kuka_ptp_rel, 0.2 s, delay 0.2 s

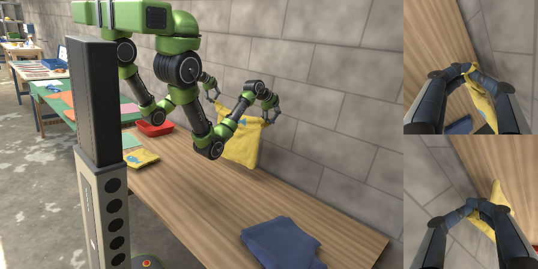R joints -4 23 112 -19 -74 -154, 685 -218 421, 41 0 -91, -83 40 -38, 0, tips 0 -4 141, 12 0 143, -12 8 145. L joints 3 23 112 19 -75 153, 681 215 418, 41 1 -91, 83 -43 36, 0, tips 0 5 142, 12 -5 144, -12 -5 144. Torso joints 773. Base. Camera -413 -913 850, 61 68 -39, 76 -64 7

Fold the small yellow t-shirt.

R: PTP_REL {A1 0.00, A2 -0.10, A3 -0.05, A4 -0.01, A5 0.14, A6 0.05}
L: PTP_REL {A1 0.09, A2 0.06, A3 -0.12, A4 0.09, A5 0.03, A6 -0.08}
SET_torso({t1 17.7})
